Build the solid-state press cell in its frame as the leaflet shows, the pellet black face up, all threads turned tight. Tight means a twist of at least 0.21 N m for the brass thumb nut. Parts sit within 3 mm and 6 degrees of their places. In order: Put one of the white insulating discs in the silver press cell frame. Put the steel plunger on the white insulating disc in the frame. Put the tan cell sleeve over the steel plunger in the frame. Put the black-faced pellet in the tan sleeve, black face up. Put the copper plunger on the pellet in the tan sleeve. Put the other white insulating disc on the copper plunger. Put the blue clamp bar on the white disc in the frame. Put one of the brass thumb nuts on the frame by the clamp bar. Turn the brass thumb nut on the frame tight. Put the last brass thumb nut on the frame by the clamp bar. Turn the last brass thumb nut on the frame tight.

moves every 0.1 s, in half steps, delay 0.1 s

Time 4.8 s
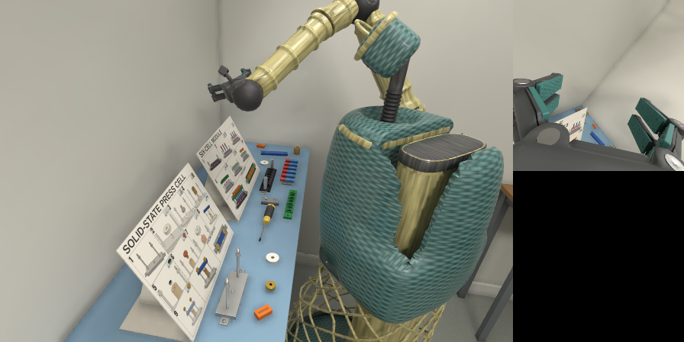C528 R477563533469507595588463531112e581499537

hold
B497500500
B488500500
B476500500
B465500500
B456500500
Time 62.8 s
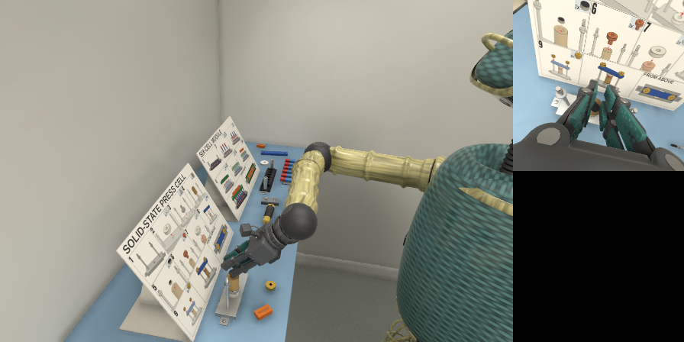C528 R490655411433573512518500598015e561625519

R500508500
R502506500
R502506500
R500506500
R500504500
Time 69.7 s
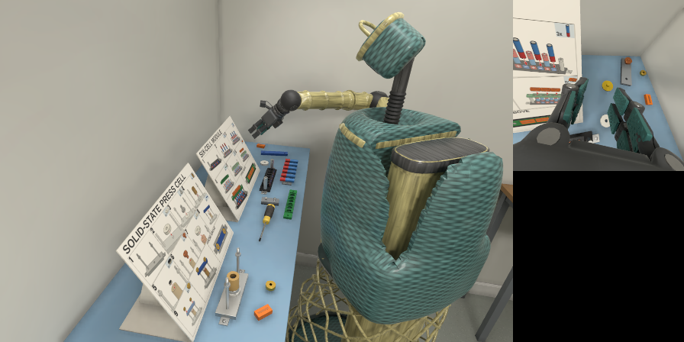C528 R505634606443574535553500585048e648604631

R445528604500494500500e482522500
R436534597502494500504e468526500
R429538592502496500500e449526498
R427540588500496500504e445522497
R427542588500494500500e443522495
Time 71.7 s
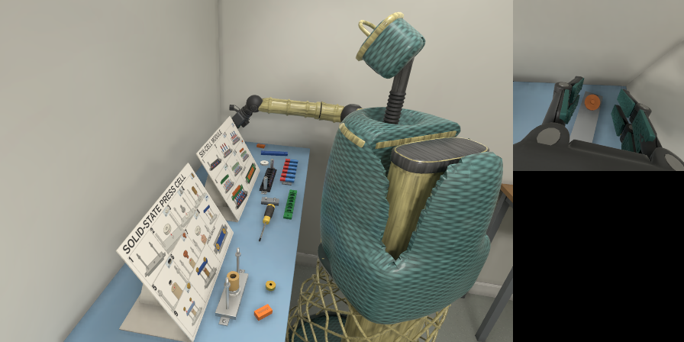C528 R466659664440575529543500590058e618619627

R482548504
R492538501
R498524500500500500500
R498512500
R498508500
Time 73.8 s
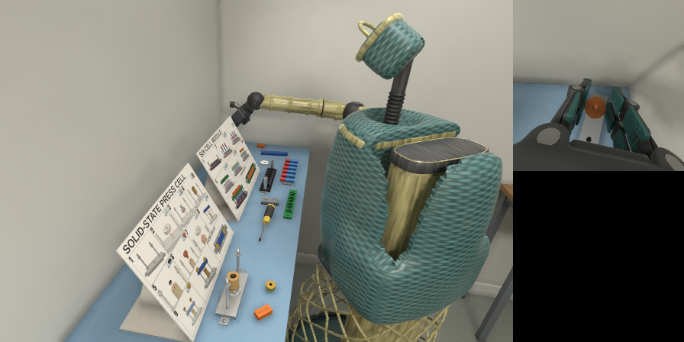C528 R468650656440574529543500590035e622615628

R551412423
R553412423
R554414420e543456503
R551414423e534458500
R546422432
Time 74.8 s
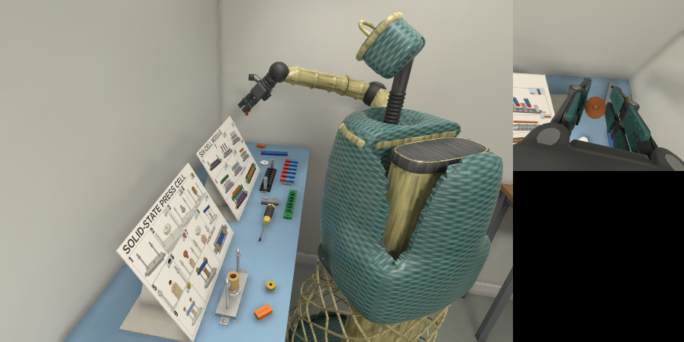C528 R491611624440574529543500590035e641592630

R500498500
hold
hold
B497500499
B488500496
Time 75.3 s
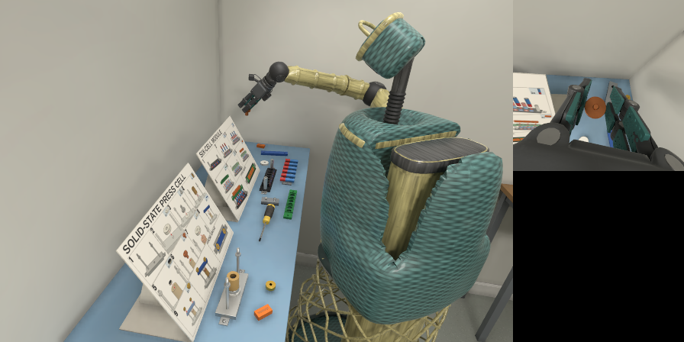C528 R491611624440574529543500590035e641592630

R502496498 B475500490
B463501484
B453501480
B445501478
R500500498 B441501476
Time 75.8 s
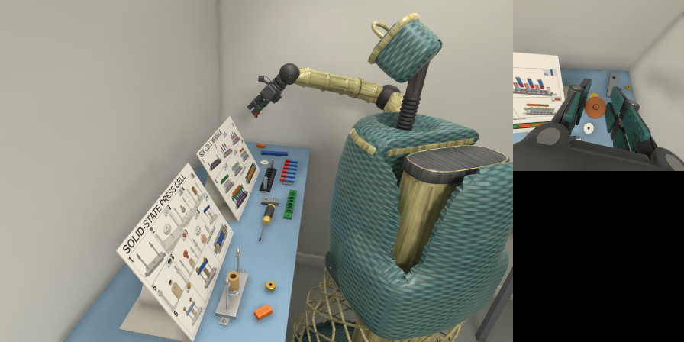C528 R504611615441574531548501588035e654592613

R502498498 B439501474
B440501474
B445501476
B452501480
B462501485
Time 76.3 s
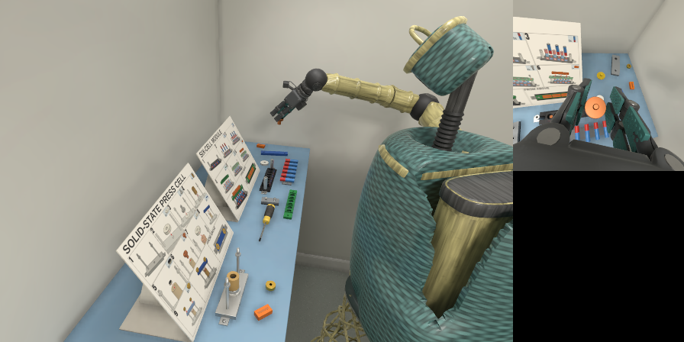C528 R530610593444574537556500583035e679592578

R496502502 B475500490
R496502502 B488500496
B496500503
B496500515
B492500528
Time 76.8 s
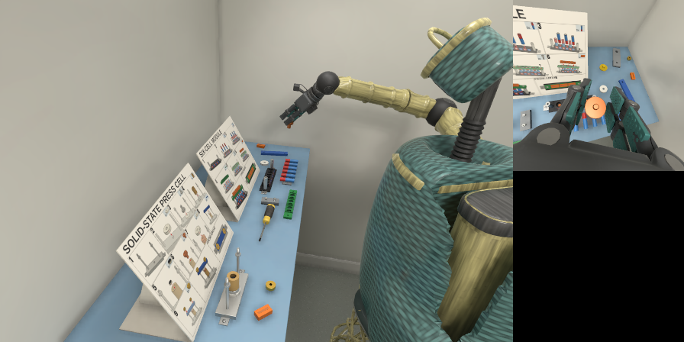C528 R537611584445574538558500582035e686592564

R497496492 B488500541
R495498495 B484499552
R496500499 B482499561
B480499568
R498498498 B478499572
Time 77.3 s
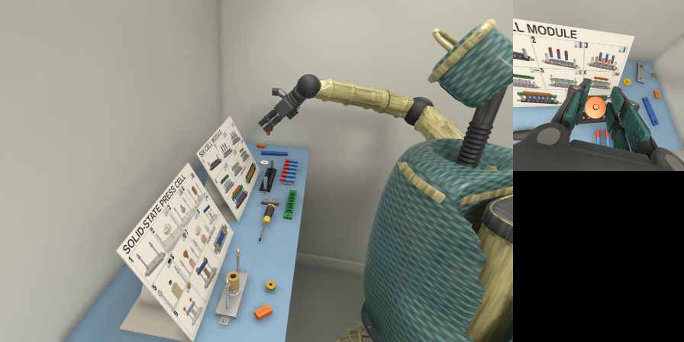C528 R515611564441575530546501589035e661592566

B477498576
R499498496 B477498576
B477499572
R502498500500498500500 B478499567
R504496501 B480499563
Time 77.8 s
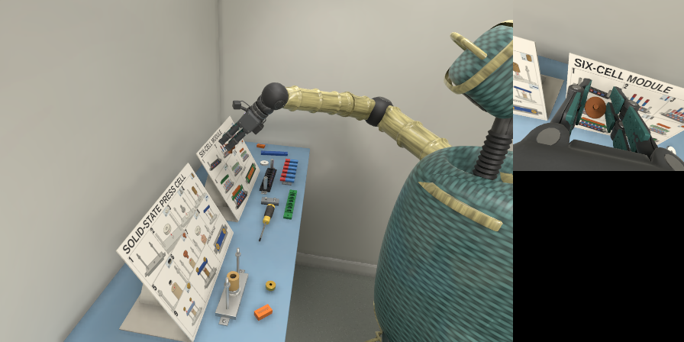C528 R477611512434575511517500599035e619592559

B484499554
R500500502 B487499543
B490500531
R504498503 B494500518
hold
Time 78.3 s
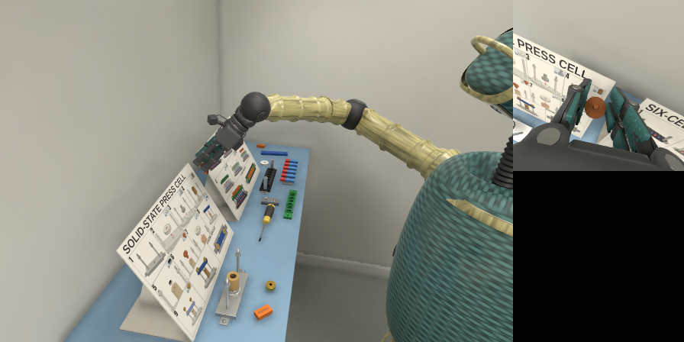C528 R463611474434575498497500600035e594592547

R501500504
hold
hold
hold
R500500498500502500500
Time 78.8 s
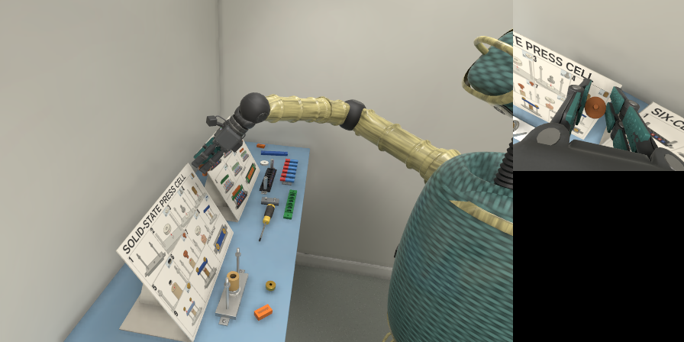C528 R462611473433575497496500600035e593592547

R500500500
hold
hold
hold
R512508482
R525516462500502500500
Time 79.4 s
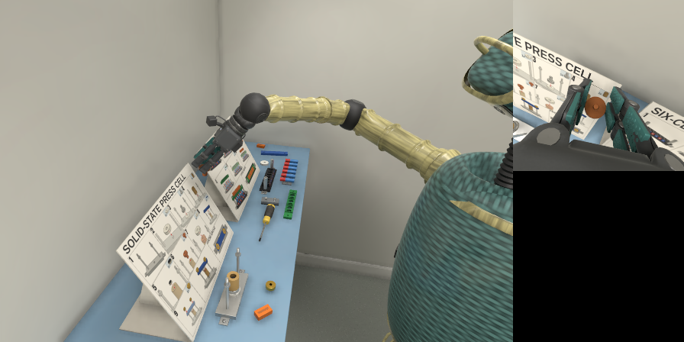C528 R462611473433575498497500600035e593592547

R541526440500504500500
R555532424500506500500e489502493
R566536417500508500500e485506492
R572536414500508498500e480500488
R575534412500508498500e471496479
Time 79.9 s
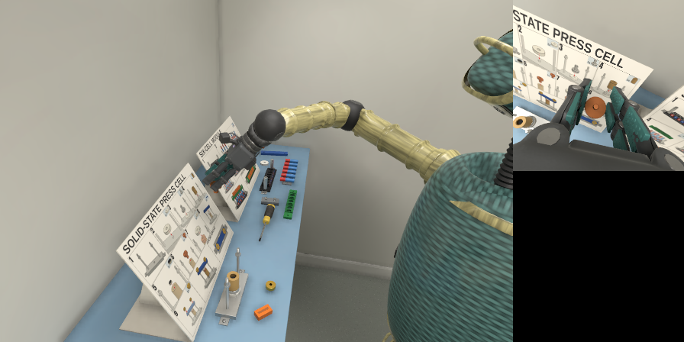C528 R475618457433574501502500600035e591593546

R575536410500508498500e464494474
R573538410500510498500e456494467
R569540411500510498500e447500460
R565544409500510498500
R557552410502510498500
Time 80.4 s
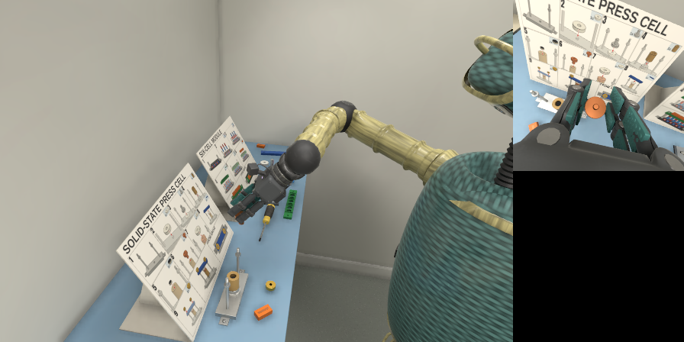C528 R495628432433574507510500599035e581592538

R539562414502508500500
R520568423500506500500e429536434
R499564444498504498500e447540450
R483554464e465532466
R482534482500502500500
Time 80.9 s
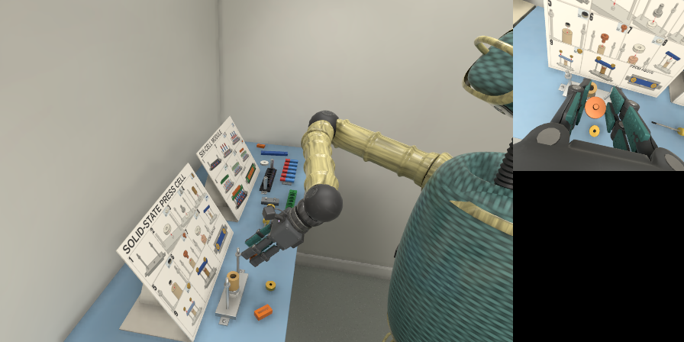C528 R503645411434575512518500598035e562597522

R487518494
R492508499
R496504501
R498500500
hold
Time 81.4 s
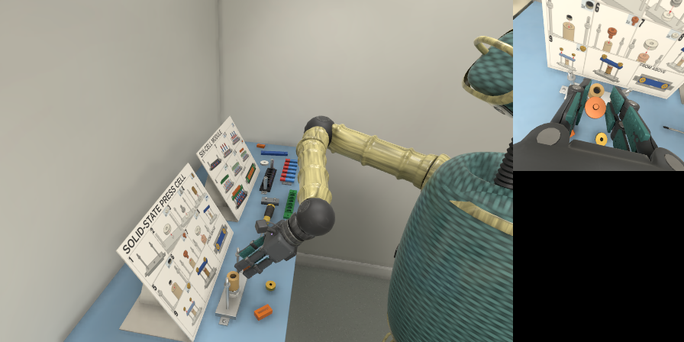C528 R500651409435575513519500598035e560600520

hold
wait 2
R486498502
R470498504
R460500505
R459502507
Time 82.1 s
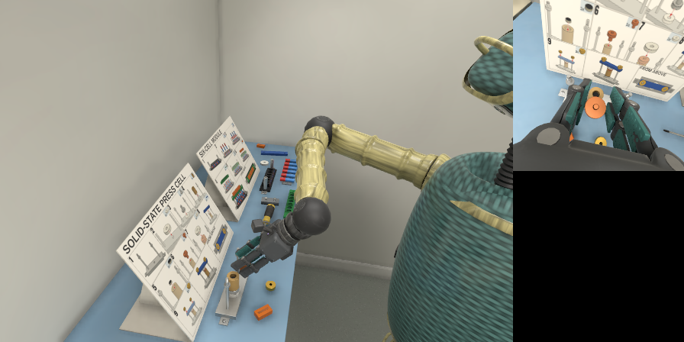C528 R497650409435575513519500598035e559600519

R467502506
R478504505
R490506501
R498508498
R500508498
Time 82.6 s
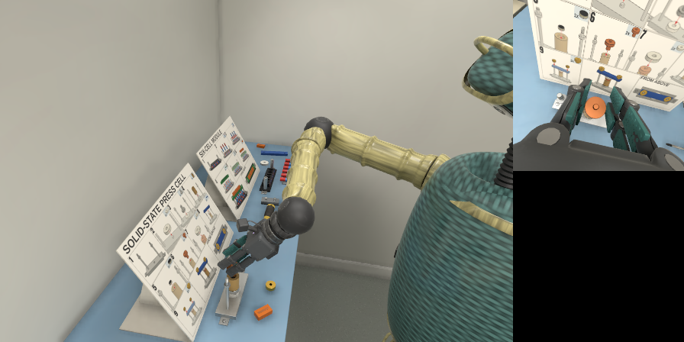C528 R489652411435575513519500598035e559601519

R500508500
R500510500
R502508500
R502504500
hold
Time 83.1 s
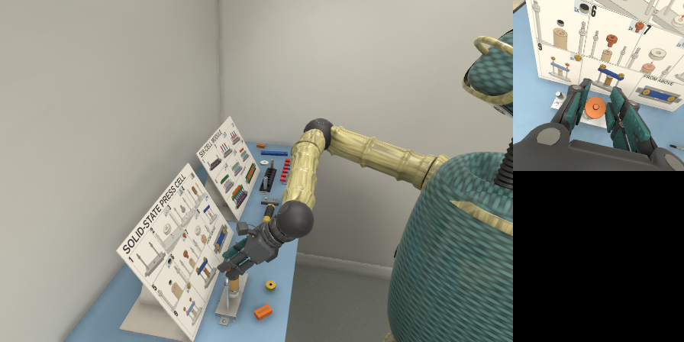C528 R489654411435575512519500598035e559602519

R500500500
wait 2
R500502498
R500506498
R500508500
R500506500
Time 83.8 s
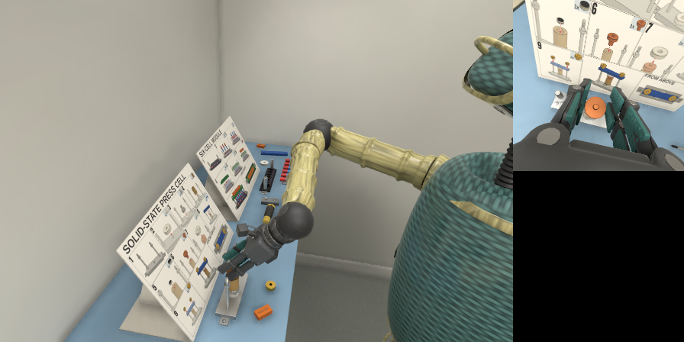C528 R489655411435575512519500598035e559603519

hold
hold
R500500500
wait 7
R500500500500500500512
hold
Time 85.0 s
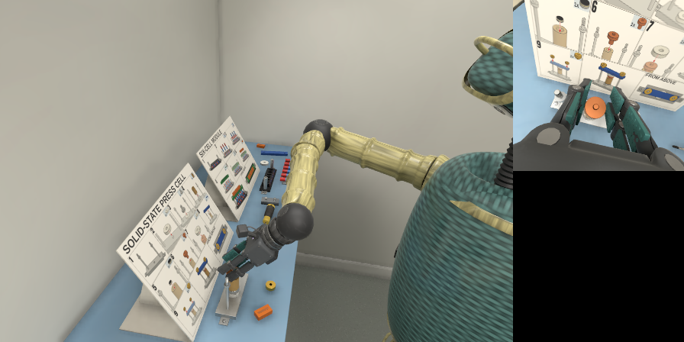C528 R489656411435575512519500598036e559603519

hold
hold
R504496498
R516482496
R532468498
R545454506500500498500
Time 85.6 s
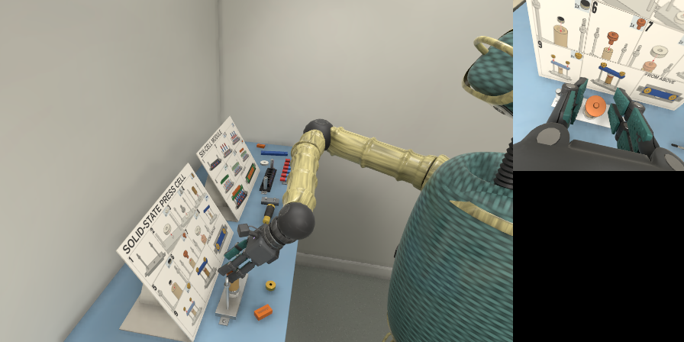C528 R490654410434575512519500598047e559602519

R549448524499502496500
R544452557499504494500
R538462590499506492503
R531470615497508490500e591492583
R526478626497510490504e602502586
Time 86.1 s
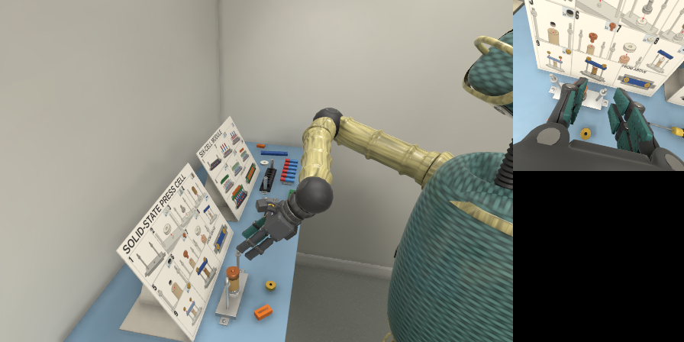C528 R502642422438577513521500598047e570595530

R520486628498510488500e605504581
R518488629498510488500e606502571
R516490629496512488500e605502561
R516494629496512486503e602504554
R514496627496512486500e597506546
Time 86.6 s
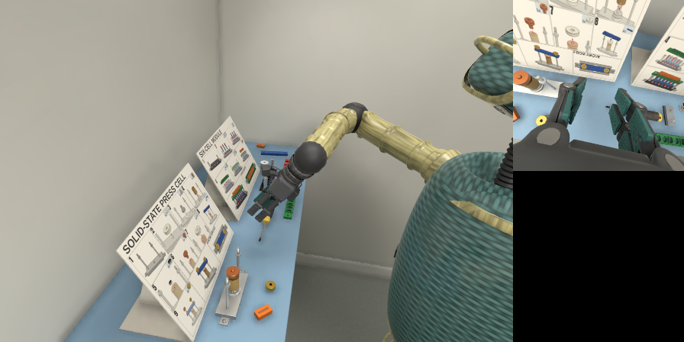C528 R508638457447583516530501595051e599596551

R512496627496512486500e594506540
R514498627496512486500e589506533
R514500627496512486504e582508528
R512502627494512487500e575510523
R512504627494514487500e567510518
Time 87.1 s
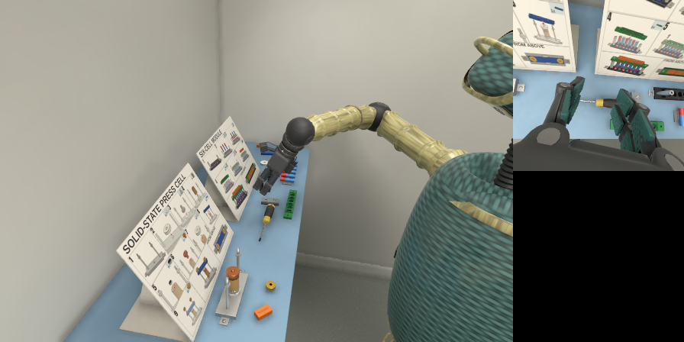C528 R512637492460590517540500592058e624598561

R512506627494514487500
R512506627494512487503
R510506628494512487500
R510506626495514489500e535506506
R510508626495514489500e527512505
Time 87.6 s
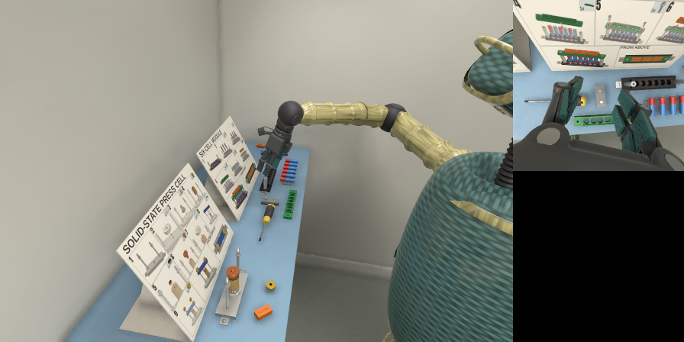C528 R516639528474596514551501586061e640599565

R510512628495512489504e521510503
R508512626495512489500e508504501
R508512624495512489500e500502500
R506514624493510489500e496508501
R504518627493510491500e488508500
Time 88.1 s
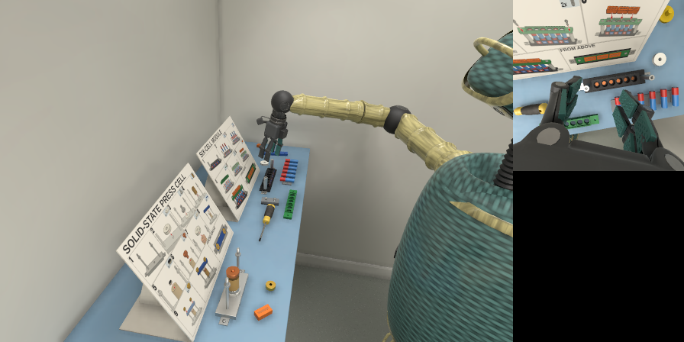C528 R519642563487599510561500580065e645602566

R502524625495510491500e477506497
R497528621495510491504e465508494
R493532616497510492500e453510494
R490540608497508494500
R486554593497506494500
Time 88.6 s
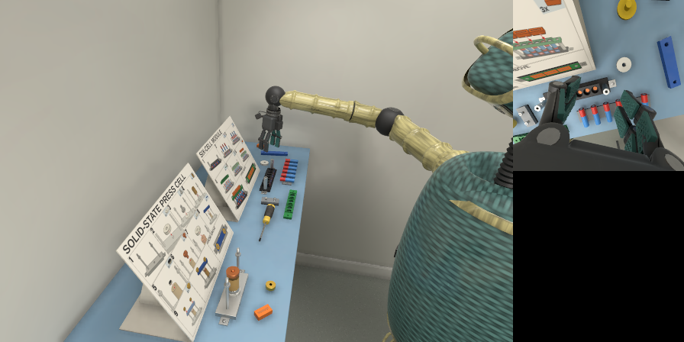C528 R519649597496600503568501574069e637604565

R483560575499506494500
R486558550499504496500
R492546529
R496528513502502500500
R497516504
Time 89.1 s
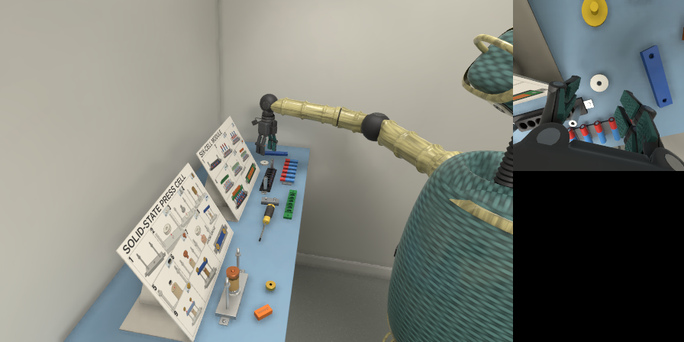C528 R517664616500600499571501571069e624609562

hold
R498500498
hold
hold
hold
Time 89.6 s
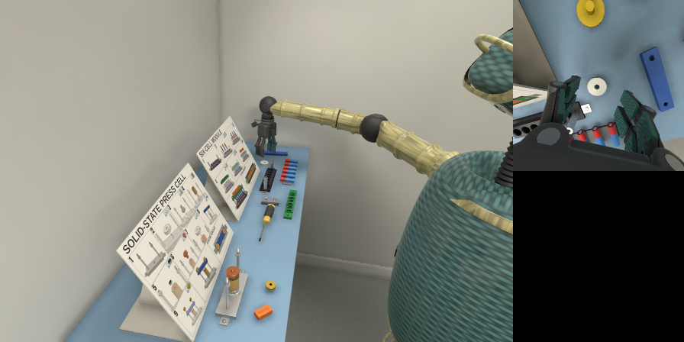C528 R517666617500600500571500570069e624610562

hold
hold
R499498496
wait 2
R498502498500500500494
R498516496
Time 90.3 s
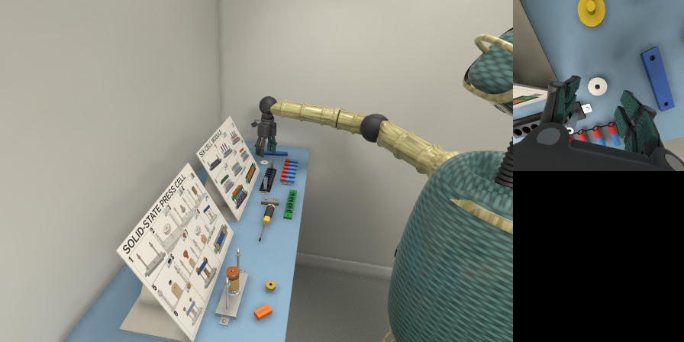C528 R517666616500600500571500570069e624610562

R497534494502500500490
R498546496
R498546496
R499536496
R500522498
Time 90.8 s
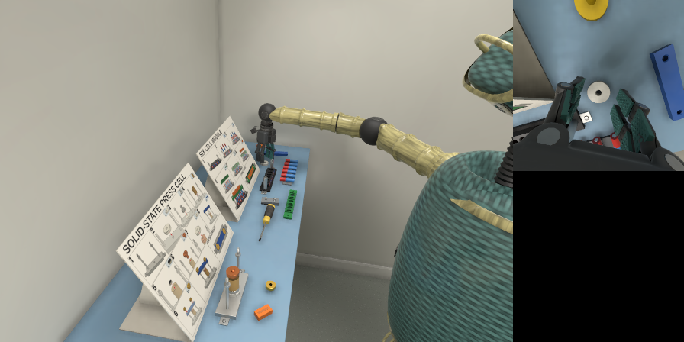C528 R516675616500600500571500570056e624613562

R500510498
R500504498
hold
hold
hold
R500498498500498500480
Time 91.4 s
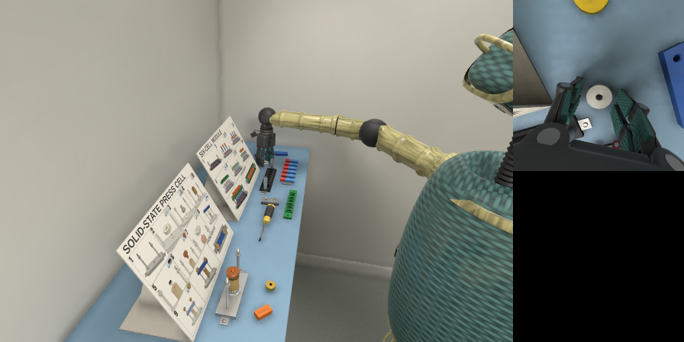C528 R516679615500600500571500570056e624615562

hold
hold
hold
R500486498500502500497
R500462498
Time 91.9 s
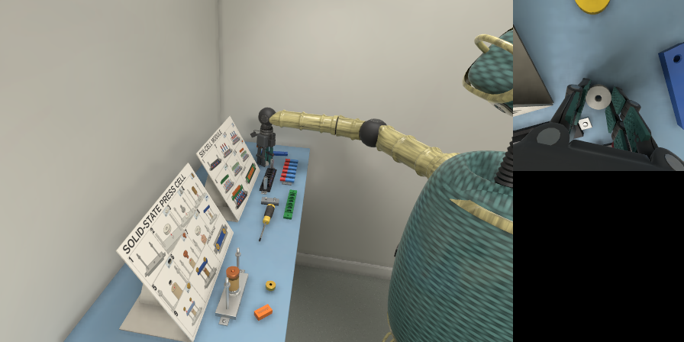C528 R516678615500600500571500571038e624615562

R500434498500498500500e502476502
R499412494500496500500e500472502
R498402486500496500500
R495402474500496500500
R492420451500494500500
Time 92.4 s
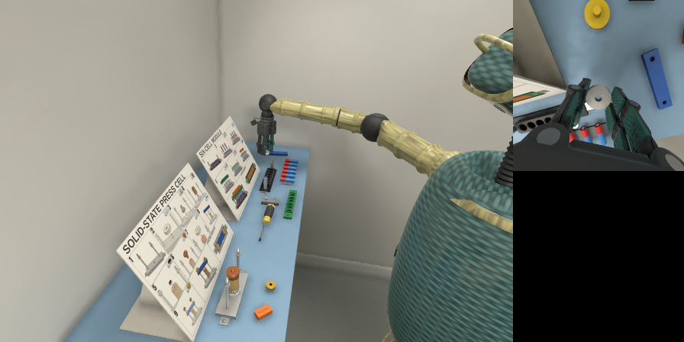C528 R516660614500600500570500572037e624608562

R486434423500492500500
R485456399500492498500
R481474379500492498500
R479488370498490500500
R483494369498488500500e506506501
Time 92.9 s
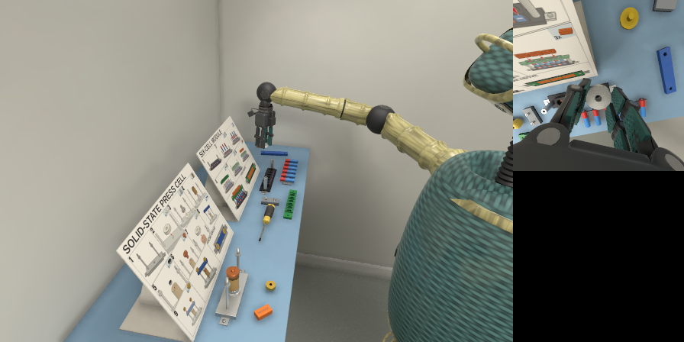C528 R512645592500600501565499576037e628601563

R488500371498490498500e500510500
R489504368498490498500
R493502366498488500500
R499504365498488500500
R505504366498488498500e485504496
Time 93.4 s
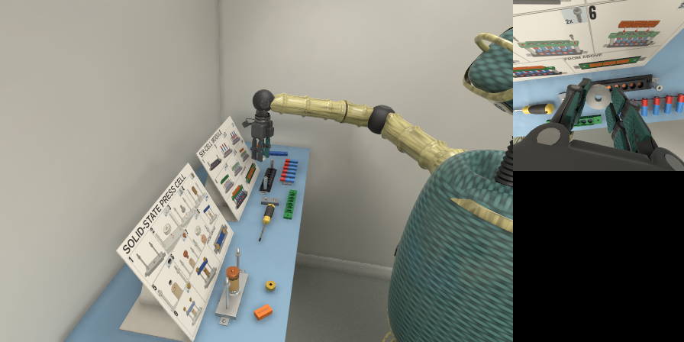C528 R509644556500600501556499583037e628601563

R509504368498488498500e485504496
R509504368498488500500e479506495
R509500366498486500500
R507504366498486498500
R503506367498488498500
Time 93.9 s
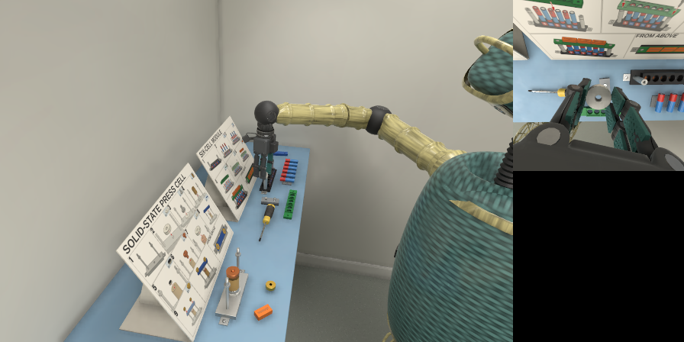C528 R511645521499600501546499589037e623601561

R499506367498488498500e443504481
R497504365498488500500e434506476
R495506366498488500500e430498471
R493506366498488498500e423496465
R491506368498488498500e418500460
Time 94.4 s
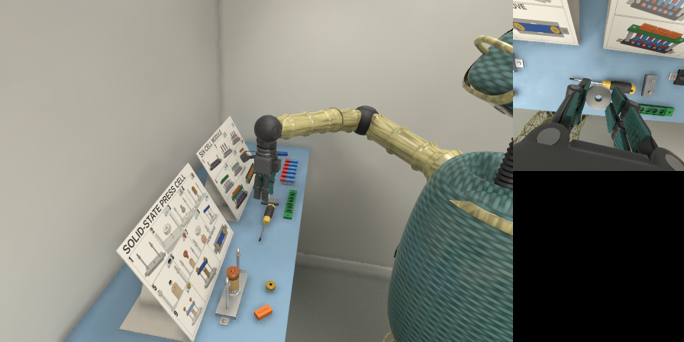C528 R511646485499600501536499593037e607600555

R489506368498488500500e416500454
R489508368498490500500e413498447
R487506369498490500500e412496441
R486506373498490500500e416498438
R487506379500492500500e417500434
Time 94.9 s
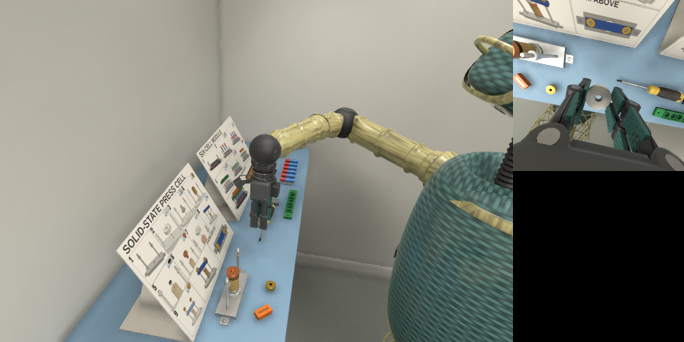C528 R508648449500600500526500597037e584599542

R486506389500494500500
R487508397498494500500
R486508409498494500500
R485506417e449506444
R487506433498496500500
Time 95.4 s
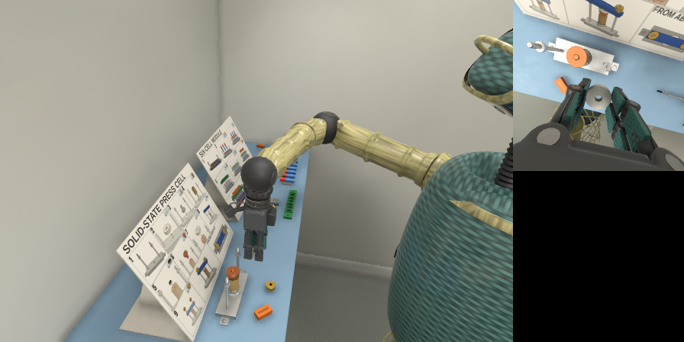C528 R504650419500600500519500598037e563598523

R490506457
R491504479
R495502491
hold
R498500498500500502500
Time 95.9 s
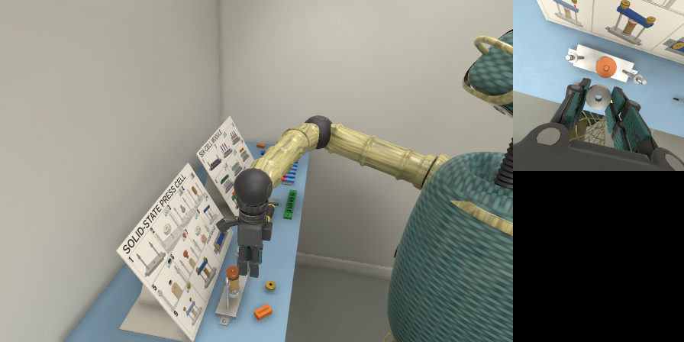C528 R502651408500600500518500598037e556599515

R500500500
hold
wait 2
R500498500
hold
R500498502
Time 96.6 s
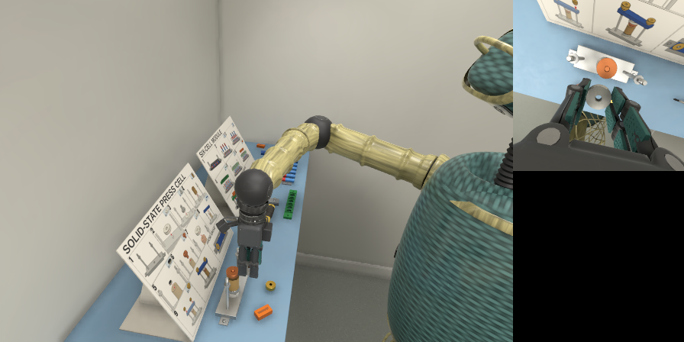C528 R501651408500600500518500598037e556599515

hold
hold
hold
R486500502
R469500506500502498500
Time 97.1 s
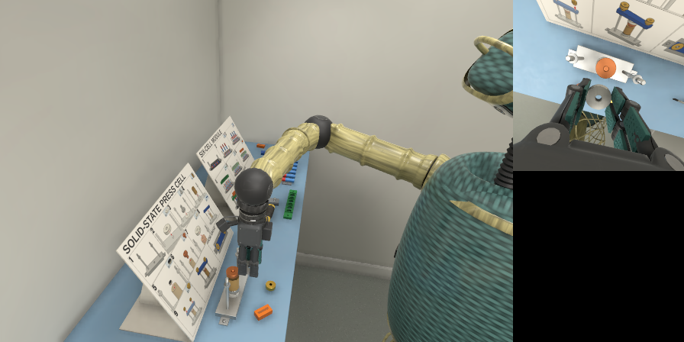C528 R501651409500600500518500598037e557598515

R459502507
R457504508500502500500
R465506507
R476506505e495508495
R488508504e495510495
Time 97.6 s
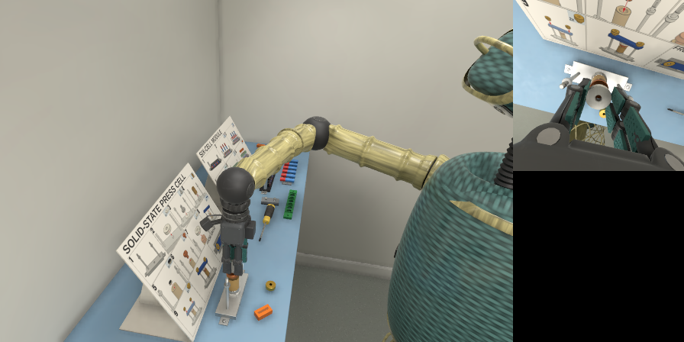C528 R491652411501600499519500598037e554599513

R496508501e498510498
R502508500e500502500
R502510500e500502500
R500510500e500504500
R500508500e498504496
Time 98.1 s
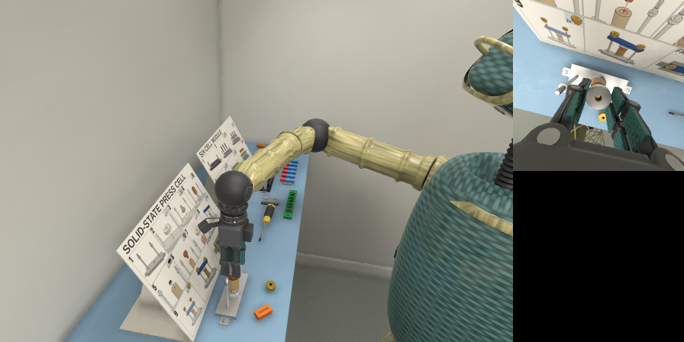C528 R490654411500600500519500598037e554601513

R500504500e498502496
Re500500500
hold
hold
R500502500502500500514
hold
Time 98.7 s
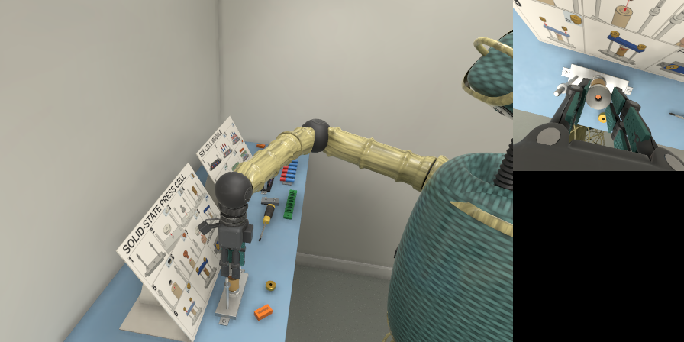C528 R490655411500600500519500598037e554601513

hold
hold
R500486500
R500464500
R503446508e507478507
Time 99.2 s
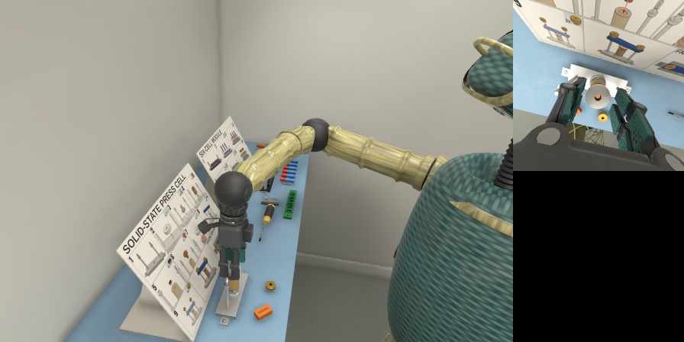C528 R490653411500600500519500598051e554600512

R506436519500500502500
R510438547501500504500
R514450581501500506500
R520462606501498508500e571490580
R523476618501498508500e577500581
